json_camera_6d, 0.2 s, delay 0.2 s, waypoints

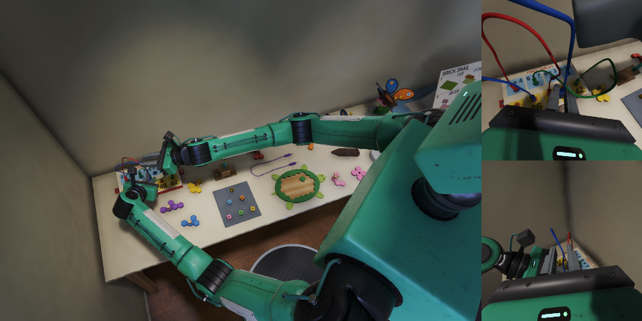R -333 2 986, -95 13 29, 5 -85 53, 20. L -345 74 1090, 6 -32 95, 98 18 -1, 10. Base. Camera 1108, 6 -53 -85
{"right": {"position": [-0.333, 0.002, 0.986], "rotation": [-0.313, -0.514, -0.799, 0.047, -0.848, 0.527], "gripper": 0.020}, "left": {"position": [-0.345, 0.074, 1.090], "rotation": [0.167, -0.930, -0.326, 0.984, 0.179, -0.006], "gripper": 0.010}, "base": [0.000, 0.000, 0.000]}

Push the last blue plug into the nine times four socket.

{"right": {"position": [-0.326, -0.003, 0.984], "rotation": [-0.310, -0.514, -0.800, 0.051, -0.849, 0.526], "gripper": 0.022}, "left": {"position": [-0.339, 0.073, 1.095], "rotation": [0.163, -0.929, -0.333, 0.984, 0.176, -0.008], "gripper": 0.000}, "base": [0.000, 0.000, 0.000]}
